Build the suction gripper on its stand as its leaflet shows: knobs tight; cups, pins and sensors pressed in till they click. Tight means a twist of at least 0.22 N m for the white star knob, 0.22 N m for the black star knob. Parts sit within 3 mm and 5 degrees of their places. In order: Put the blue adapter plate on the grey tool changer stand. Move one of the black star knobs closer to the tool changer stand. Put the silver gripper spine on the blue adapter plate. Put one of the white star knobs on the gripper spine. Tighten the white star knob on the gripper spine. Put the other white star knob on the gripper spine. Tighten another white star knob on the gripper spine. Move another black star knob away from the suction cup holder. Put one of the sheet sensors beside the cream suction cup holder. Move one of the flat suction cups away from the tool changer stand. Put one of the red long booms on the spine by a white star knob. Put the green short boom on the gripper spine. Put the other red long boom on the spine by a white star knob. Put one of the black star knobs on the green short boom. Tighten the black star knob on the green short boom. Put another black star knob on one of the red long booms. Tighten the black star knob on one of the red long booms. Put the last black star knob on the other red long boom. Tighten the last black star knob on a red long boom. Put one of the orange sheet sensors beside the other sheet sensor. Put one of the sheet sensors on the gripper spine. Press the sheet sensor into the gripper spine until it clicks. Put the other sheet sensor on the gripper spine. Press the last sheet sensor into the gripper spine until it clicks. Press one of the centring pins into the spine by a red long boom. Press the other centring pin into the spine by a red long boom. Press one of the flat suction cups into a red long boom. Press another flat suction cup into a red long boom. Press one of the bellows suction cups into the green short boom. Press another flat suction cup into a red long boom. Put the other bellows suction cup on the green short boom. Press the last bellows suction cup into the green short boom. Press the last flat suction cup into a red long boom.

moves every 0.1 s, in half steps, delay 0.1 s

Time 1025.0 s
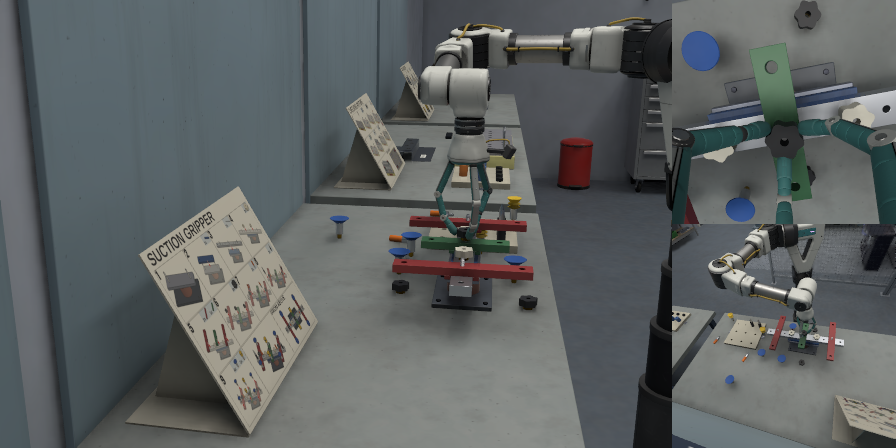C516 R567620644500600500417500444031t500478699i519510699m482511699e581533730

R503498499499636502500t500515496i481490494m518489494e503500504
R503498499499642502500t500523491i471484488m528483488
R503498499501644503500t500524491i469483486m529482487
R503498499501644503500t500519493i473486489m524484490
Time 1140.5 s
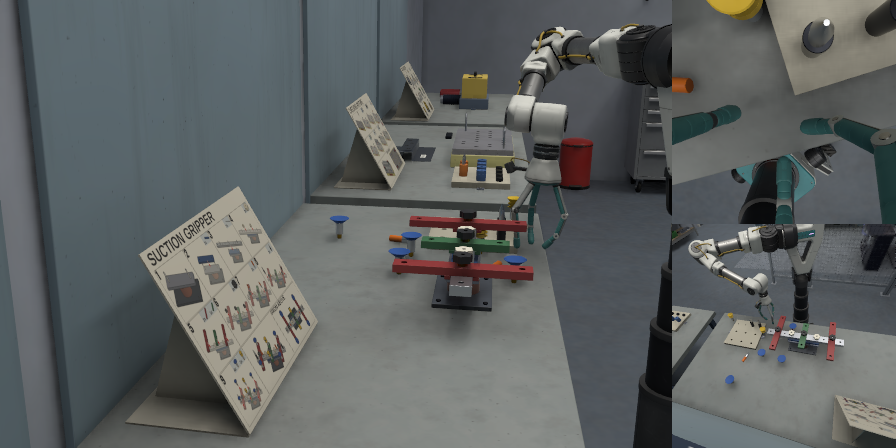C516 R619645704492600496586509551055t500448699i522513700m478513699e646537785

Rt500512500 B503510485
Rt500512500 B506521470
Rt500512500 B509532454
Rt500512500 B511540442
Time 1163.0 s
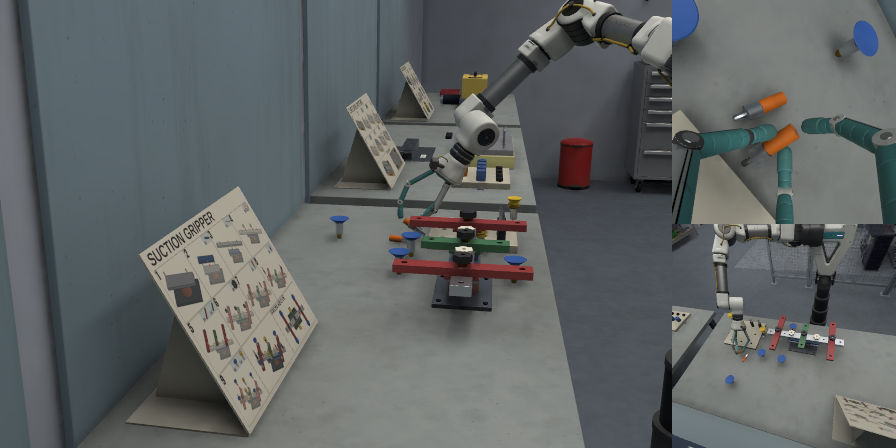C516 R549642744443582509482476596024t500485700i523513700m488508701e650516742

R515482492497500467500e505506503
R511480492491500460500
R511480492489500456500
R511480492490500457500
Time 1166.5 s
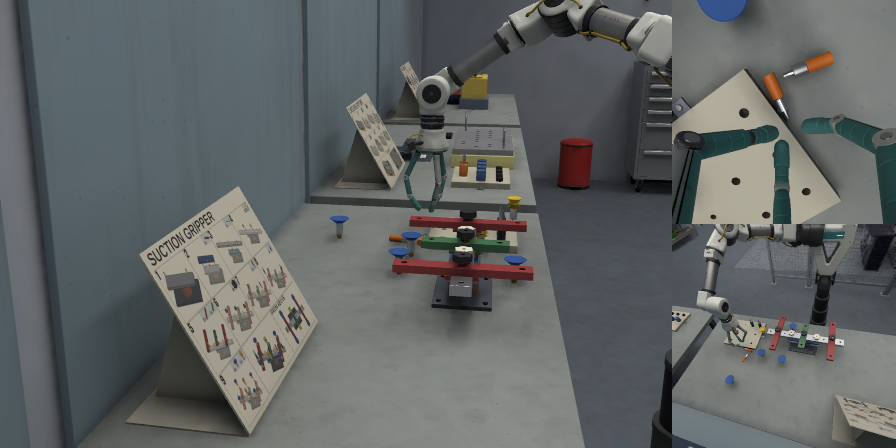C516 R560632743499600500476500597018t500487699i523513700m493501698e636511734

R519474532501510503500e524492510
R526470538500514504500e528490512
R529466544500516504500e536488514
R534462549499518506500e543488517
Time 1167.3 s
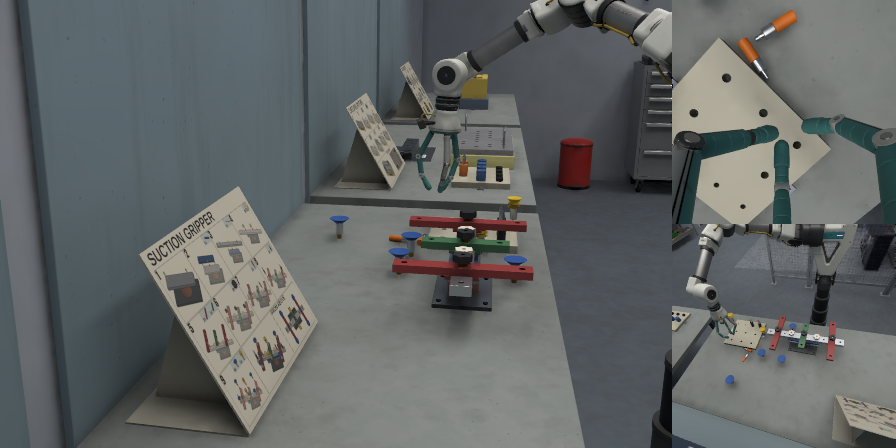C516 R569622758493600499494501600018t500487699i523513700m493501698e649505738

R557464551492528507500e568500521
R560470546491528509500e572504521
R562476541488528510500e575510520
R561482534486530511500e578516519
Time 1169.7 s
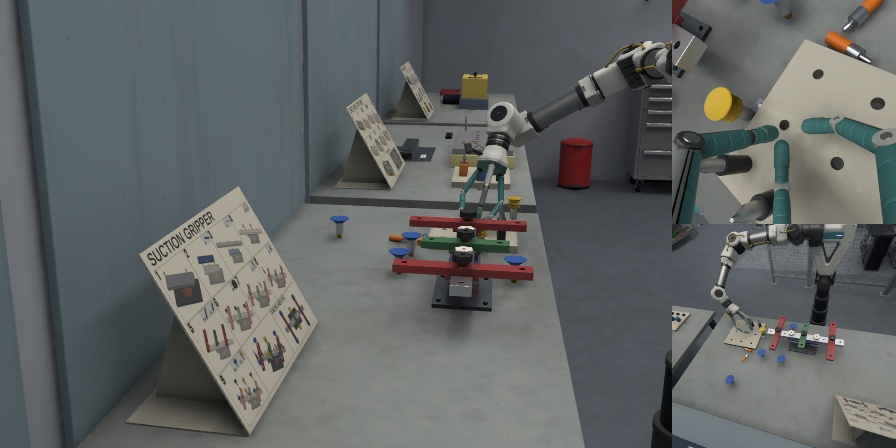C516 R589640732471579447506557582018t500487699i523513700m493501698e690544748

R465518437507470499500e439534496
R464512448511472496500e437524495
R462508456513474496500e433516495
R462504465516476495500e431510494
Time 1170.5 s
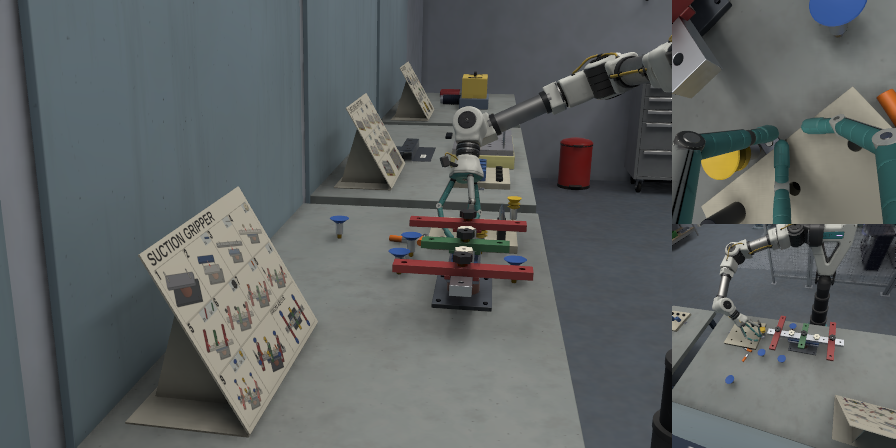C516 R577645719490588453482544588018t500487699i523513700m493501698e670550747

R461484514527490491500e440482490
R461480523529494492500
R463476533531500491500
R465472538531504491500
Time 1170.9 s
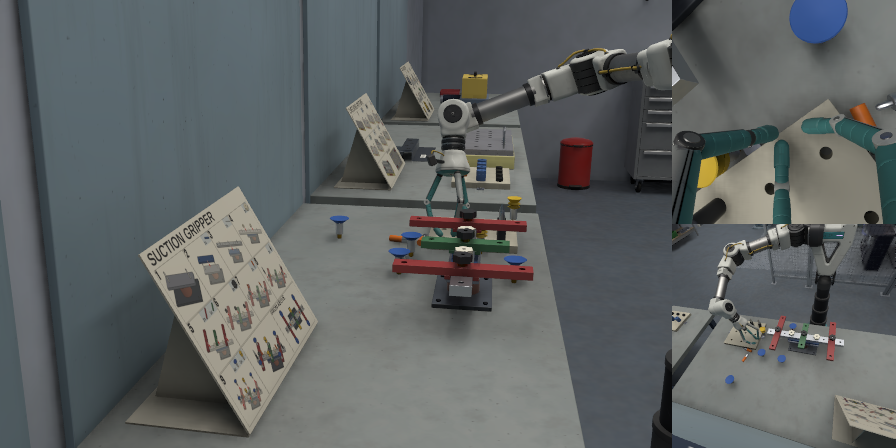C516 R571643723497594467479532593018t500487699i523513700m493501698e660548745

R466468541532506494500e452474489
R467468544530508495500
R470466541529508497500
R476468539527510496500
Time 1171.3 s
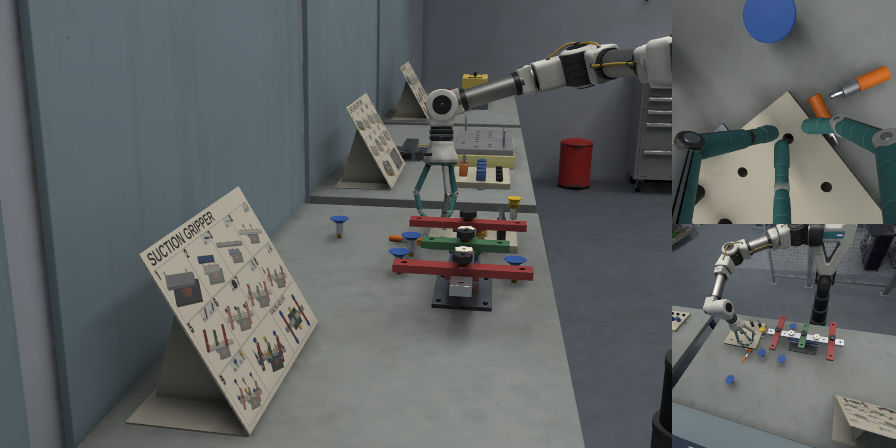C516 R565639731499599484483516597018t500487699i523513700m493501698e653543744

R479468537524508497500
R482472531519508498500
R486476524516506499500
R490482515
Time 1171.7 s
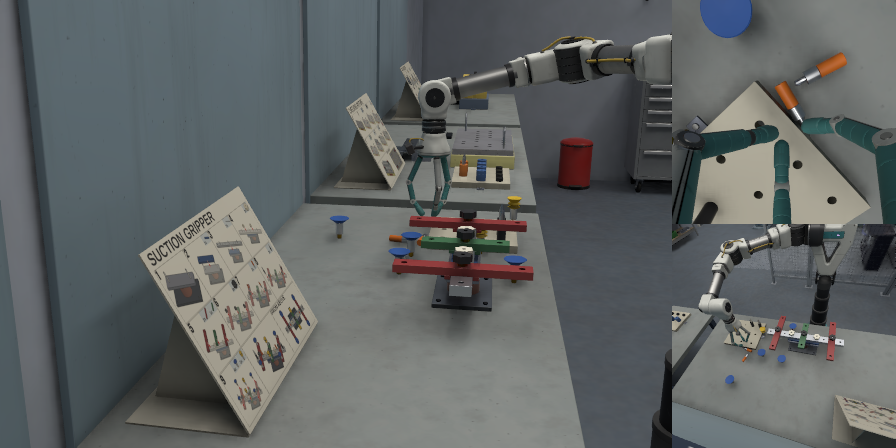C516 R561634738501600496489504599018t500487699i523513700m493501698e648540742

R495486509507504499500
R498492504504502500500
hold
hold
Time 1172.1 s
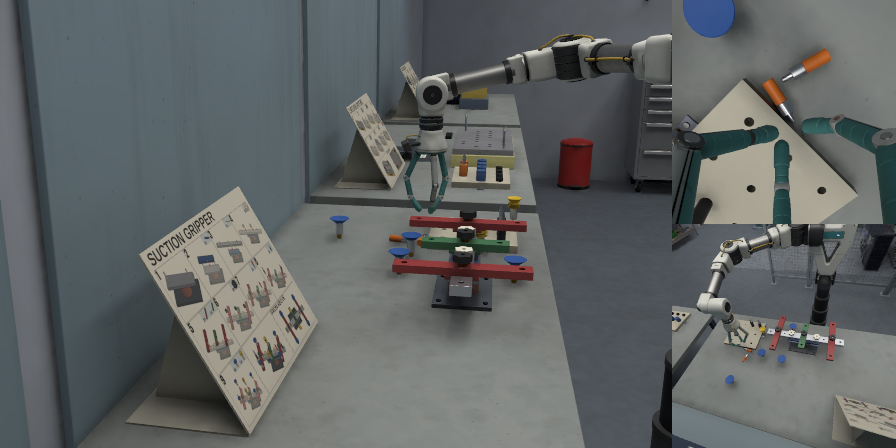C516 R560633741501600500490500600018t500487699i523513700m493501698e647539742

R497498496t500497500i495497500m496504501
R474504494t500491500i496497500m488510501
R446512488t500487500i501500500m484511501e440506472
R411522481
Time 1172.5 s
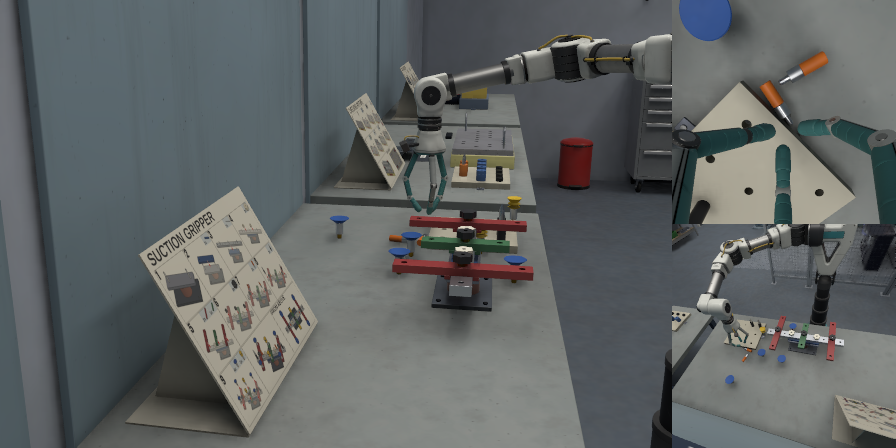C516 R558633740501600501490499600025t500481699i519511700m486508699e646539741

R394528480
R404534481
R429532484
R463522490
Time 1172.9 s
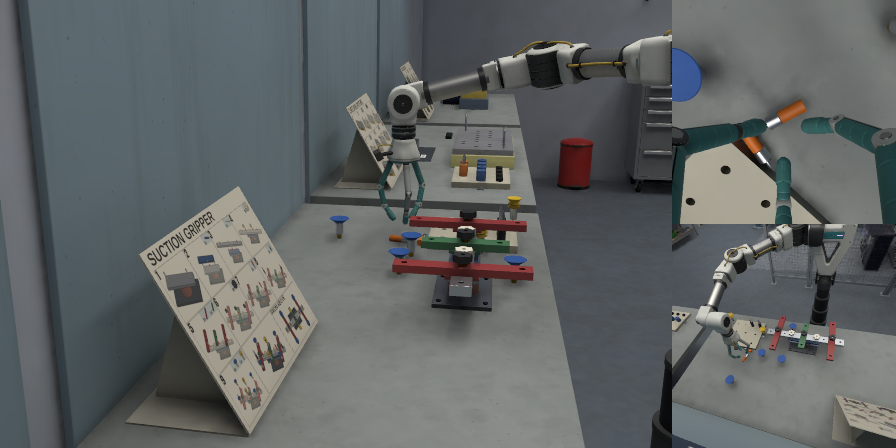C516 R541639738501600500490500600040t500474699i523513700m477513699e629542732

R485510495
hold
hold
hold
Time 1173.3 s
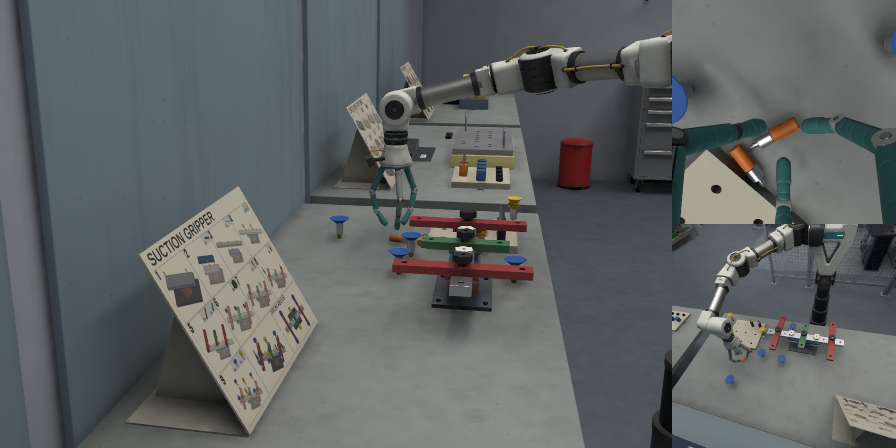C516 R538641737501600501490499600040t500474699i523513700m477513699e624545728

R503520504499502502500
R503540508
R503556508499502502500
R503552504499502502500
R503536499
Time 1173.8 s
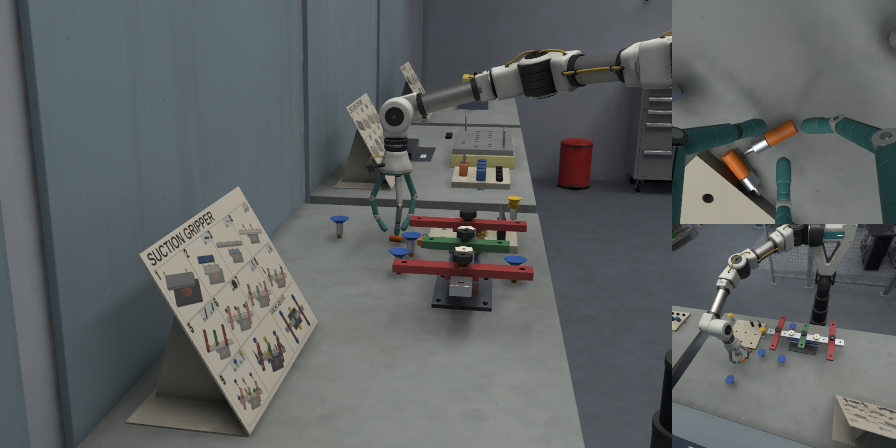C516 R538647738500600500491500600040t500474699i523513700m477513699e623548727

hold
hold
hold
Rt500504501m504498501
hold
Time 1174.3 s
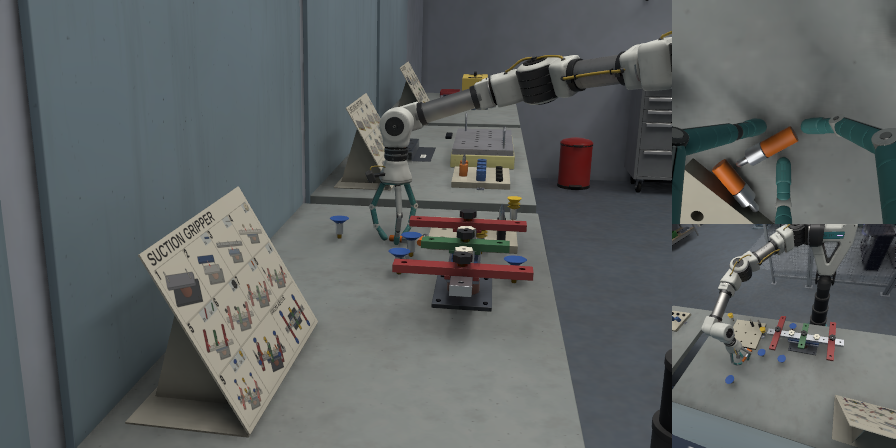C516 R538652738500600500492500600040t500474699i523513700m477513699e623551726

Rt500504501
Rt500506500m504499501
Rt500506499m504499501
Rt500507499
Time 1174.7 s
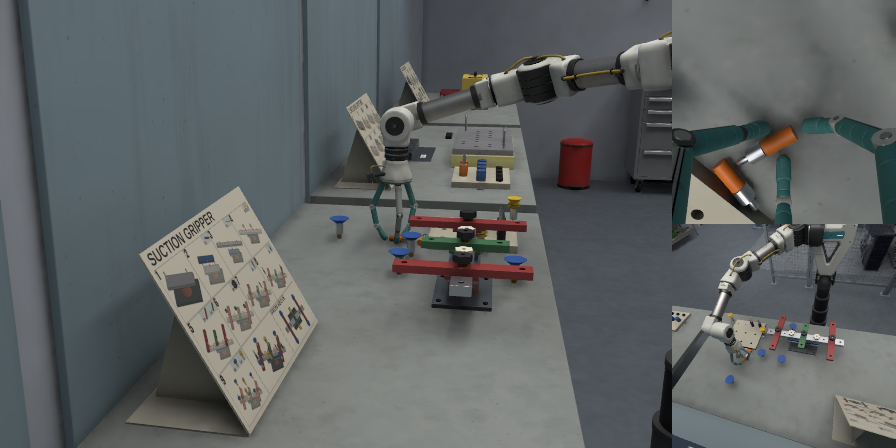C516 R538651739500600500492500600035t500479700i523513700m479512701e623551726

Rt500505500
Rt500503500
hold
hold
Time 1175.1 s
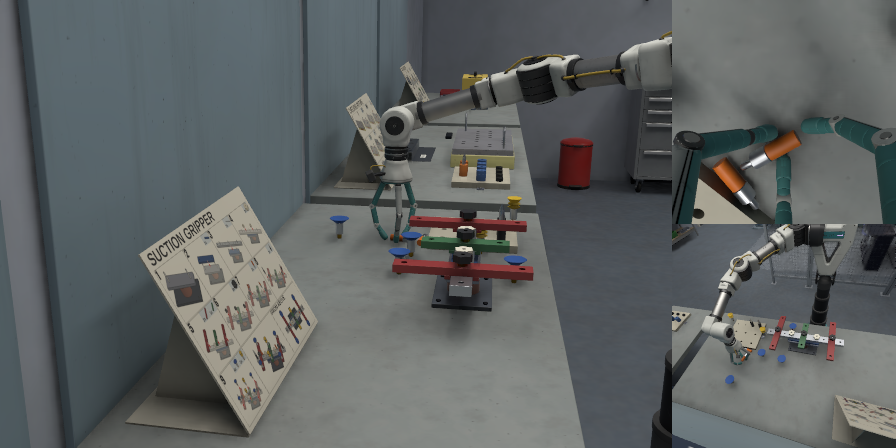C516 R538651739500600500492500600030t500486700i523513700m479512702e623551726

Rm504499499
hold
hold
hold
Rm503499499
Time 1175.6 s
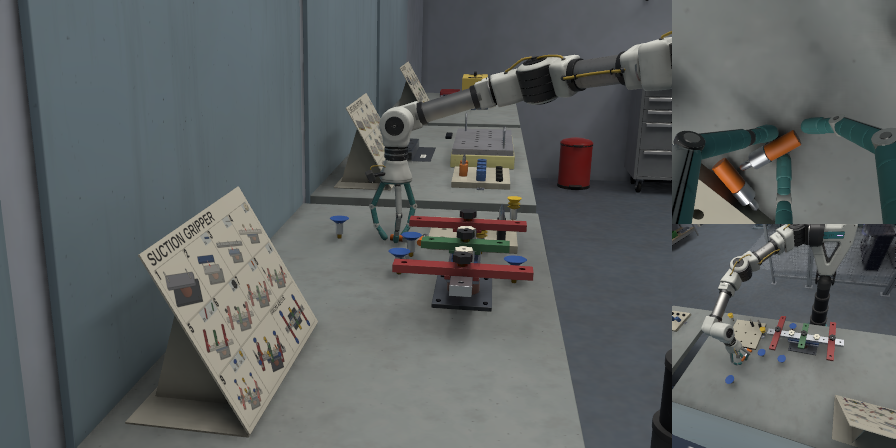C516 R538651739500600500492500600028t500487700i523513700m481511701e623551726

Rm503499499
Rm503499499
hold
Rm503499499
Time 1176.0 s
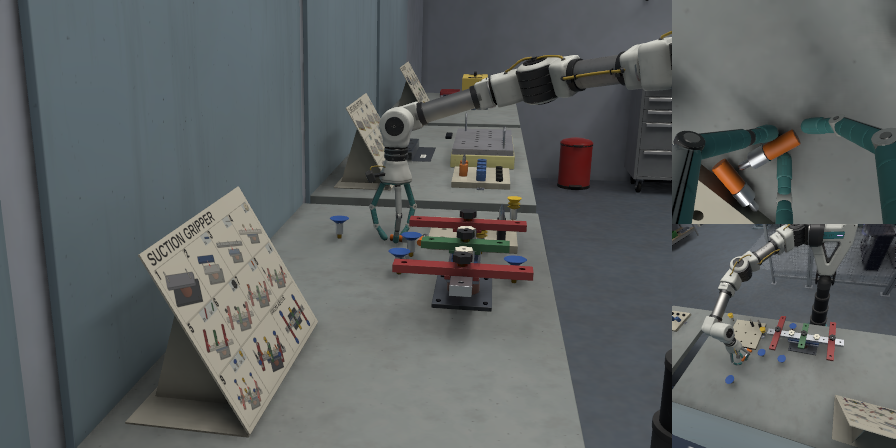C516 R538651739500600500492500600027t500487700i523513700m483511700e623551726

hold
hold
Rt500501500
Rm503497501
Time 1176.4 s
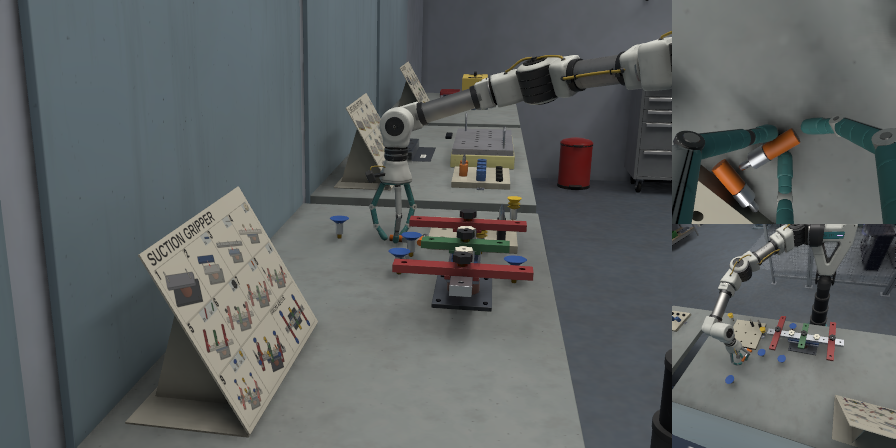C516 R538652739500600500492500600026t500486700i522513700m485510699e623551726

Rt500502499m502496501
Rm502495501
Rt500502499m501494501
Rt500502499
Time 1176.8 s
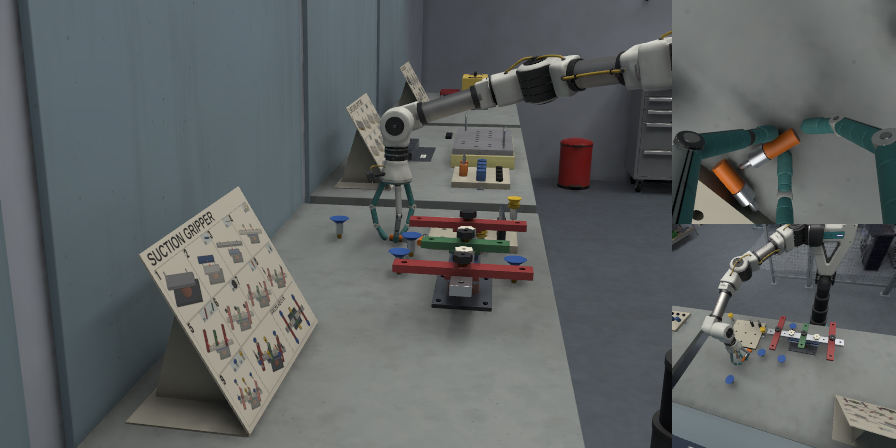C516 R538651739500600500492500600025t500487699i523513700m485509700e623551726

Rm502493500
R503500495t500503500
hold
hold
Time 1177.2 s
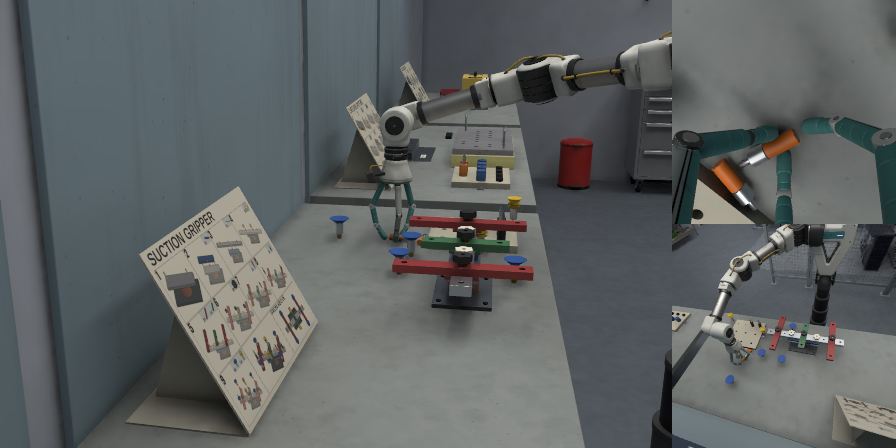C516 R538651739500600500492500600025t500487699i523513700m485509702e623551726

Rt500503500
hold
Rt500503499
Rt500502498
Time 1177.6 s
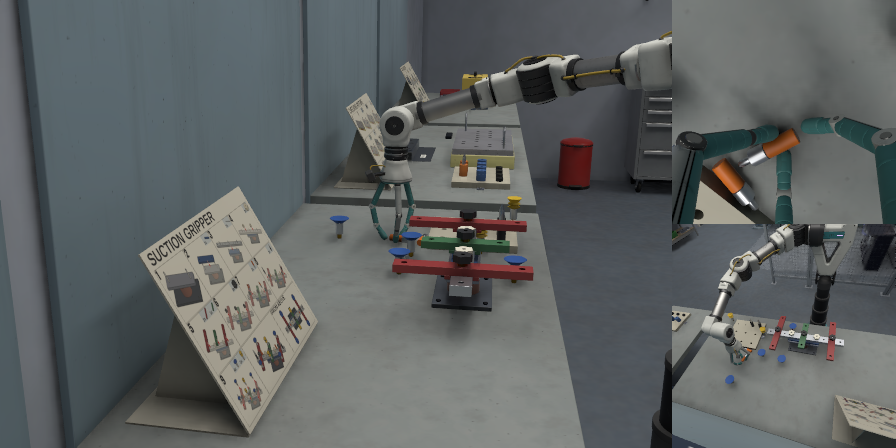C516 R538651739500600500492500600025t500487700i523513700m485509702e623550726

Rt500500498
Rm505493499
Rt500500499m506493498
Rt500501500m506493498
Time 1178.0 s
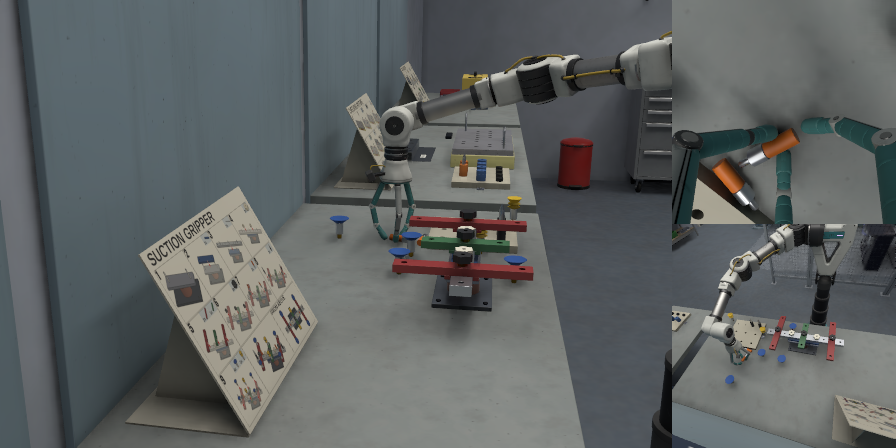C516 R538651739500600500492500600025t500486699i523513700m485508702e623550726

Rt500503501
Rt500503501
Rt500504501
Rt500505499
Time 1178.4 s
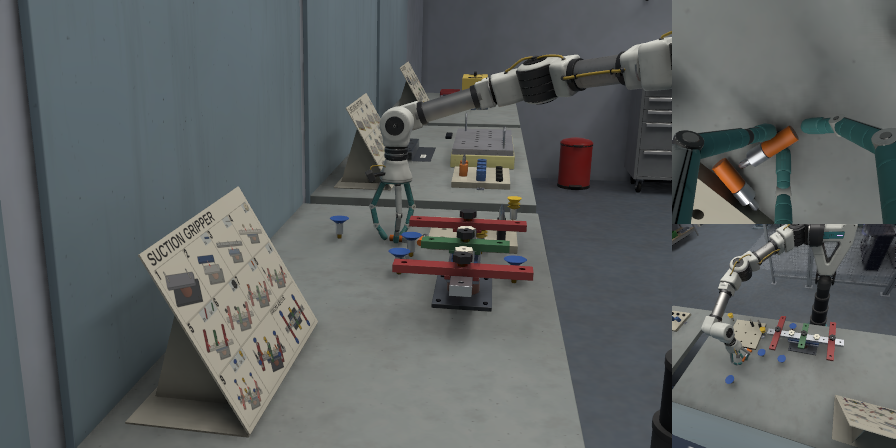C516 R538651739500600500492500600025t500485701i523513700m487507701e623551726

Rt500507498
Rt500506498
Rt500505498
Rt500504498
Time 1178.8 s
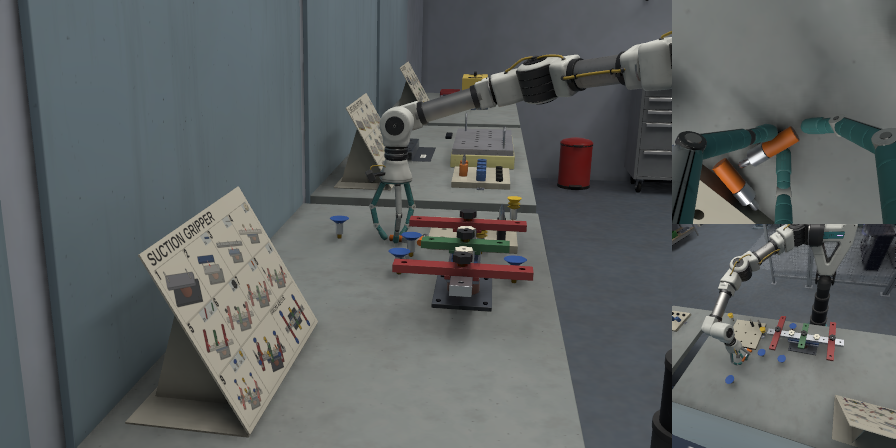C516 R538651739500600500492500600024t500486701i523513700m486508701e623551726

Rt500502498
hold
hold
hold
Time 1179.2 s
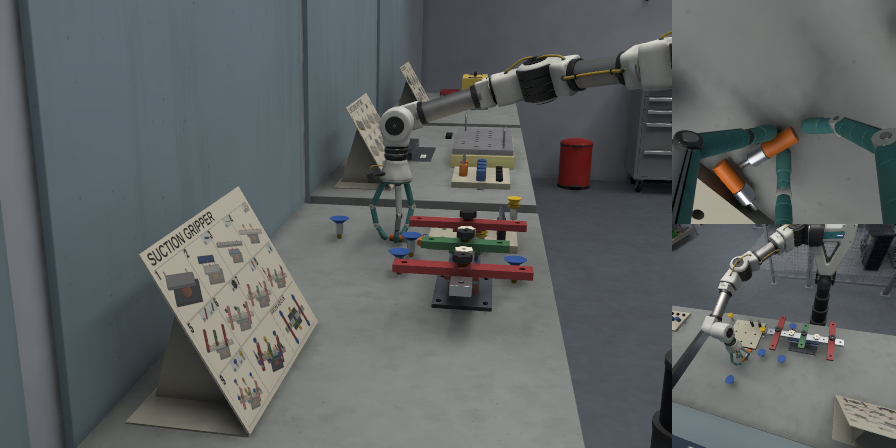C516 R538651739500600500492500600025t500485700i523513700m487507701e623551726

R502494496
R502488496
R502472496
R504458497t500504500
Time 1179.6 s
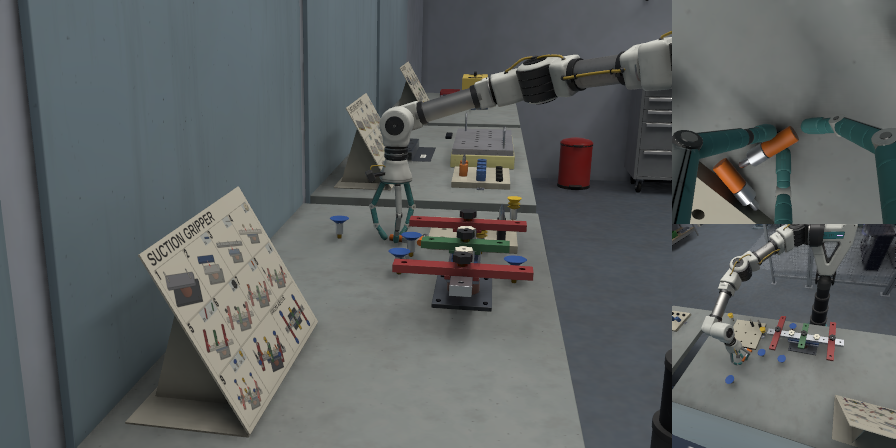C516 R538651738500600500492500600025t500485700i523513700m487507701e623550726

R504450497t500505500m505494498
R502454496
R502468496t500506499m506493498
Rt500507498
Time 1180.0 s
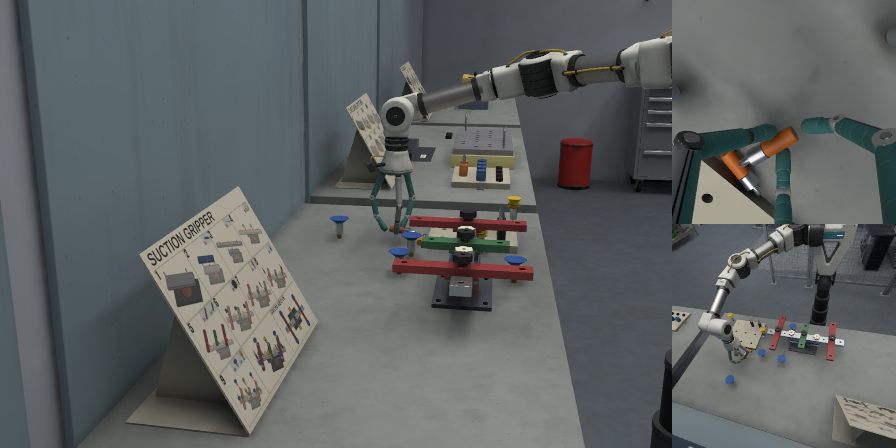C516 R538644739499600500492500600025t500485701i523513700m487507702e624547728

R504492497t500508497
hold
hold
hold
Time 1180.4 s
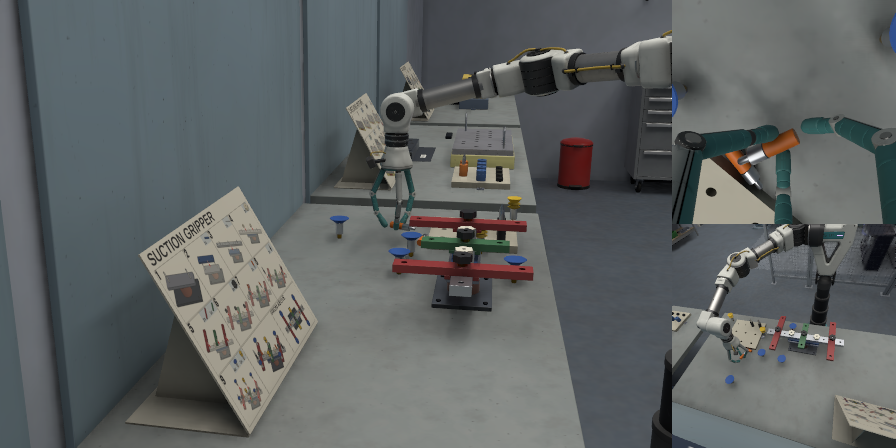C516 R538643738500600500492500600024t500487700i523513700m486508702e625546729

R510494507503496508500
R519494521504492518500
R530492538506486528500
R538492549509482536500
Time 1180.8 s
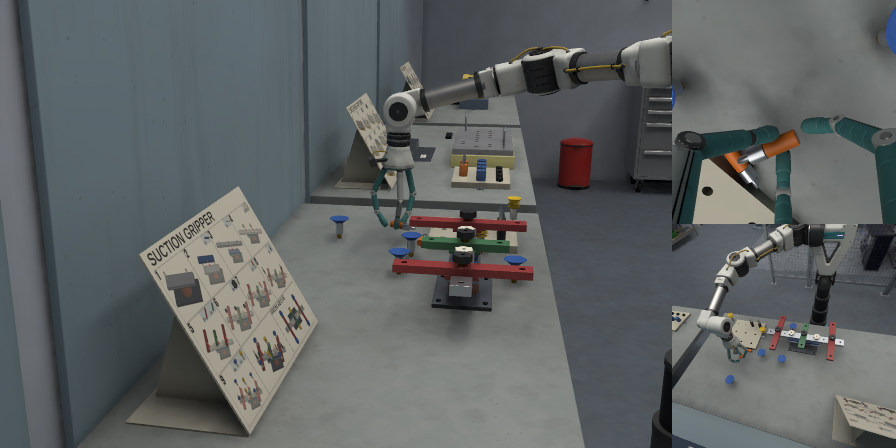C516 R538642740496600501490499599024t500488699i523513700m485508702e628545731

R543492553511480539500
R543492556512480542500
R543492556513480540500
R542494555515480541500
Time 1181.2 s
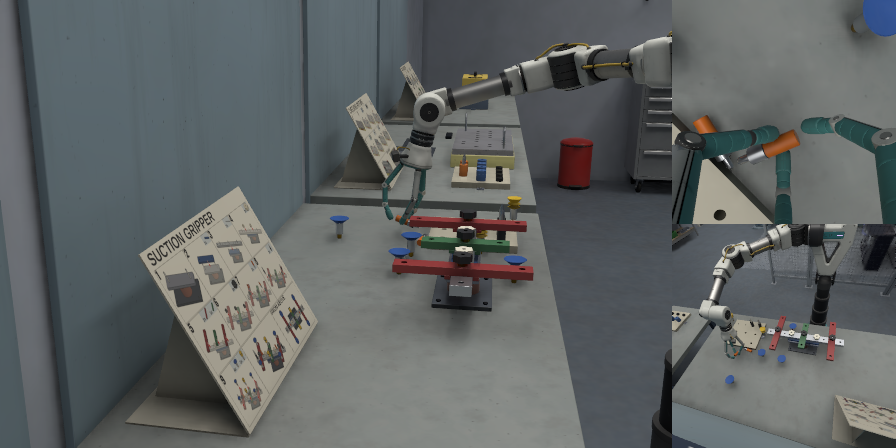C516 R543642749475597505481490598024t500488699i523513700m485508702e647544742

R540498554516480539500
R539502551517482538500
R533506541513486531500
R524510528511490523500
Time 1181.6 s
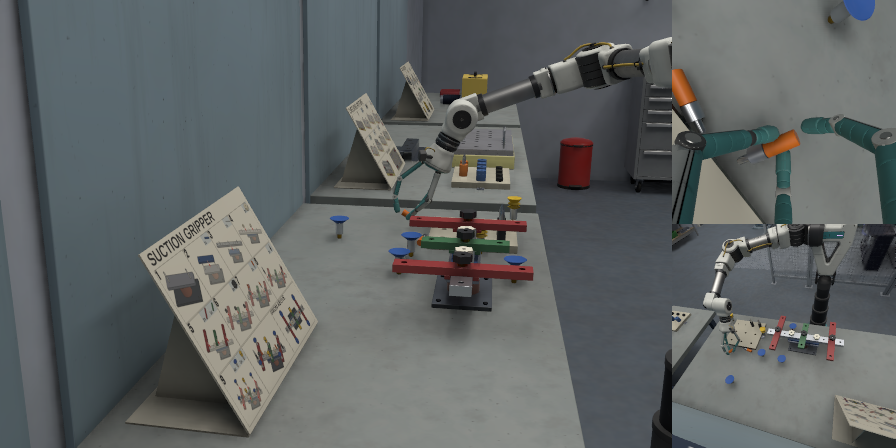C516 R548641759453588509474476593024t500488699i523513700m485508702e666544747

R513508514
hold
R503498499501500503500
hold
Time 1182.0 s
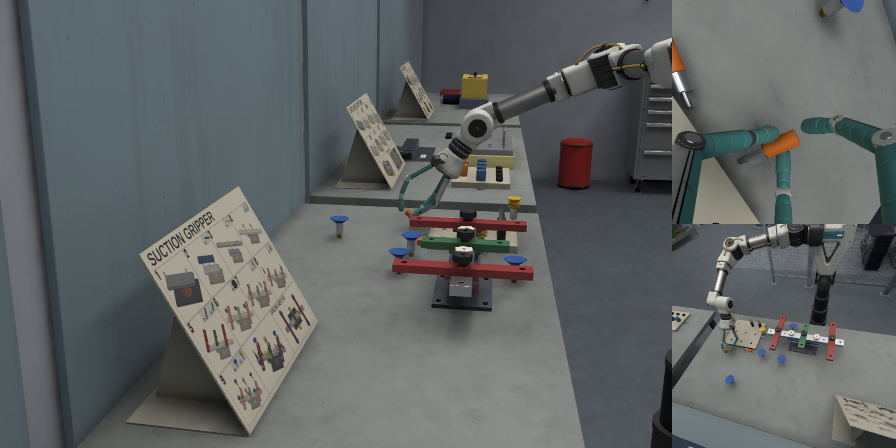C516 R550643764444582511472469591024t500488699i523513700m485508702e672544748

hold
hold
R515496492
R527494487499500497500
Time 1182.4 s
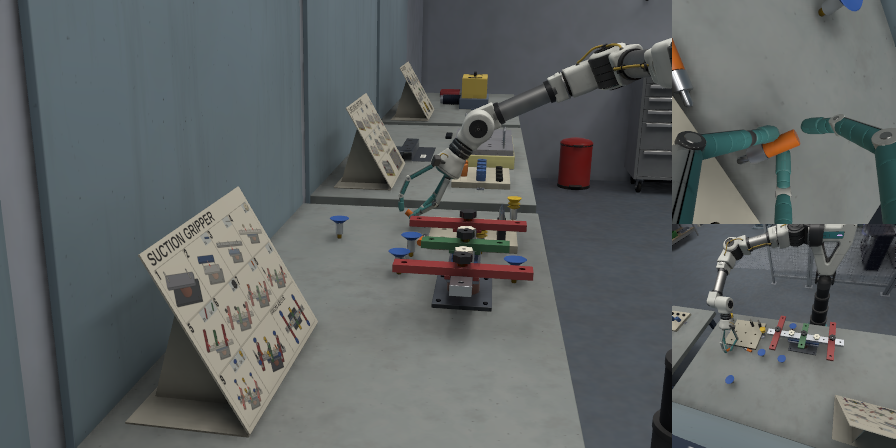C516 R550643764443582511473469591024t500488699i523513700m485508702e672544748

R531490487498500490500
R523484489497500479500
R514480494495500466500
R510480494491500455500
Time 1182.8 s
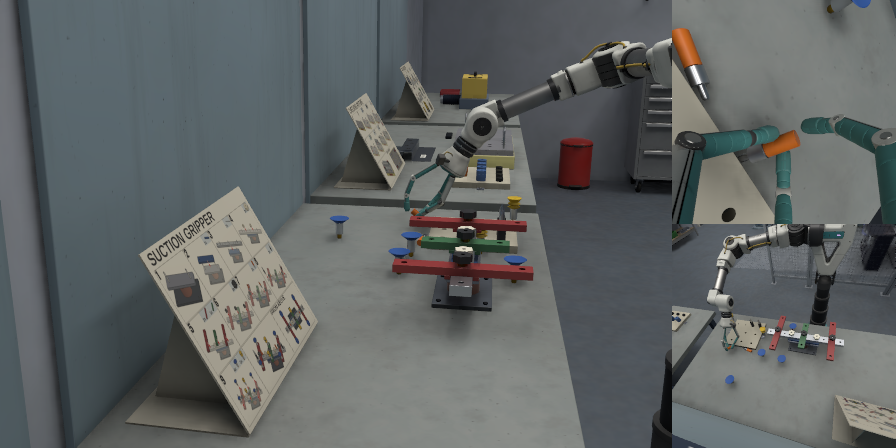C516 R554642763447584510471471591024t500488699i523513700m485508702e674543748

R512480495490500450500e423494488
R513480493489500452500
R510482494492500458500
R509486496496500469500
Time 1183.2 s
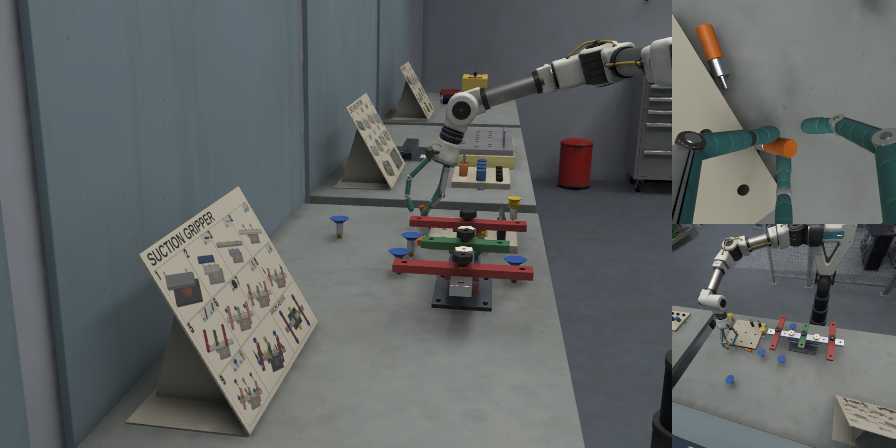C516 R558640762470595505465484592024t500488699i523513700m486508702e664542747

R507490495498500481500
hold
hold
hold
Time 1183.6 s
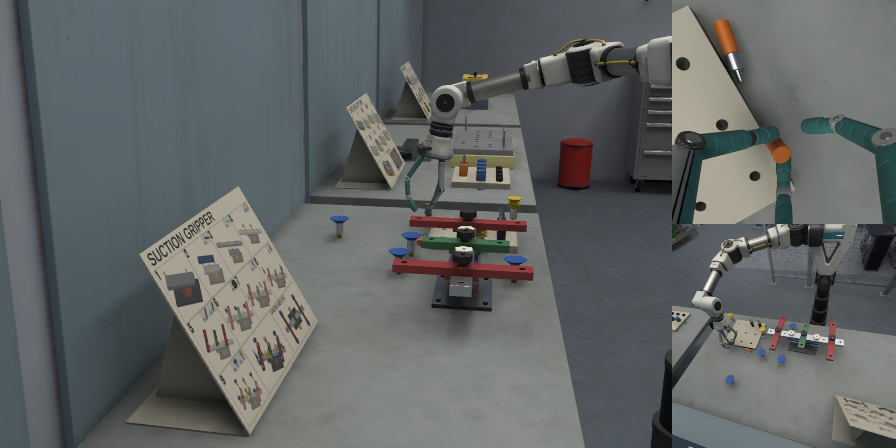C516 R560639761484599503463491593023t500488699i523513700m486508702e657542745

hold
R504496497498500490500
R506494496496500482500
R506494496496500478500
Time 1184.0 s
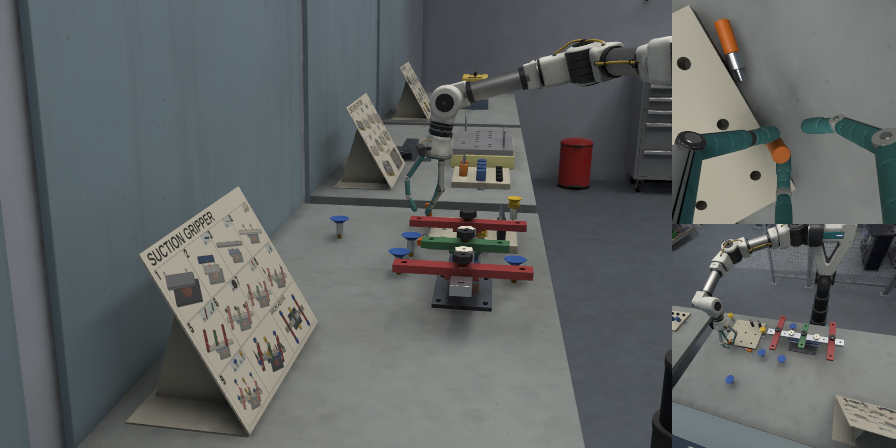C516 R560639761485599503463492593023t500488699i523513700m486508702e656542745

R509494496496500478500
R514494494497500483500
R519496494
R513492496
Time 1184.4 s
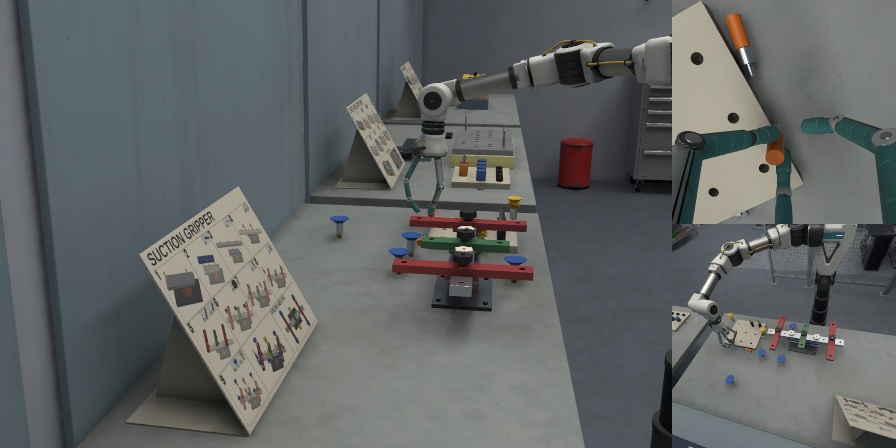C516 R562639761498600500463499593023t500488699i523513700m486508702e649542743

R504484497
R497468496501500498500
R495460497
R499464497
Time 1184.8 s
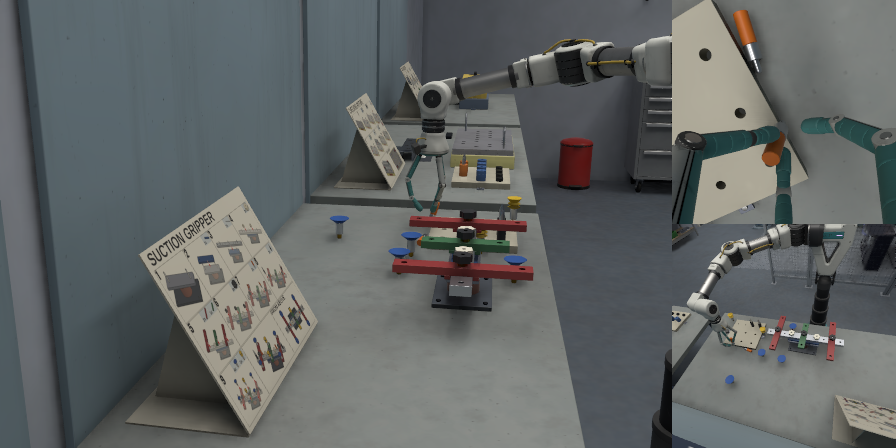C516 R563637761499600500463500593023t500488699i523513700m486508702e649542743

hold
hold
R502496496
hold
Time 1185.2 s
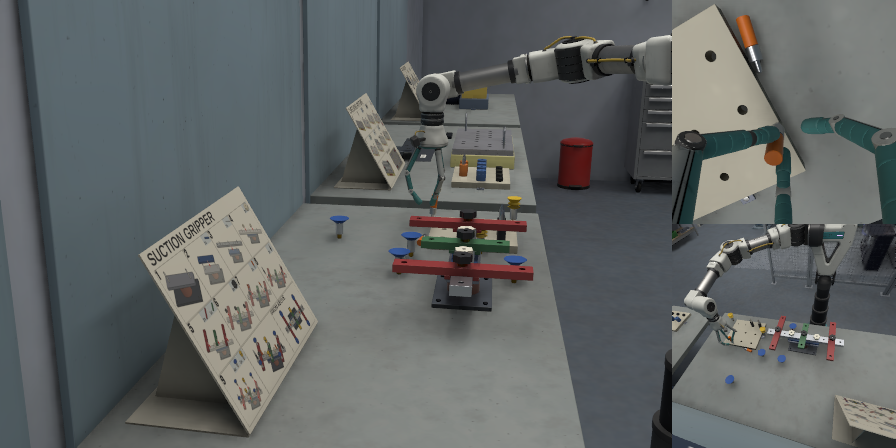C516 R562633761500600500463500593023t500488699i523513700m486508702e649540743

hold
R502468492498506499500
R503438486499514497500
R506410458500522496500
R509402426501528494500
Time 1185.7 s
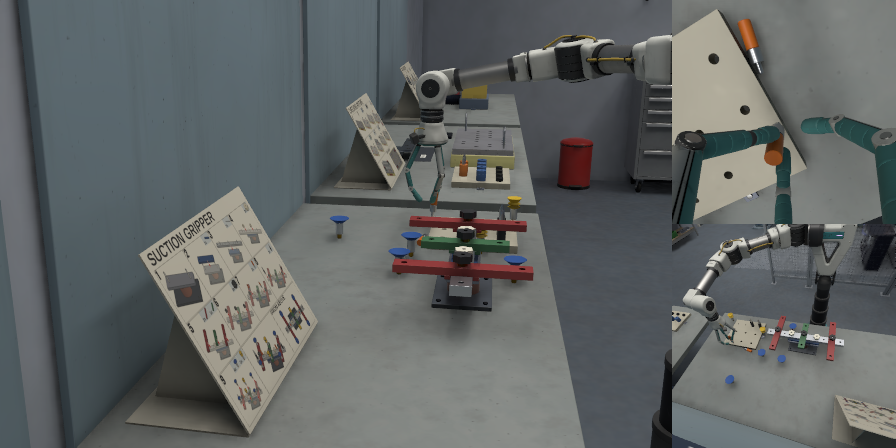C516 R562630760500600500465500594023t500488699i523513700m486508702e649539743

R511414394501530494500
R514430375501532494500
R515448364502530492500e496478500
R516458358500530491500e487482495
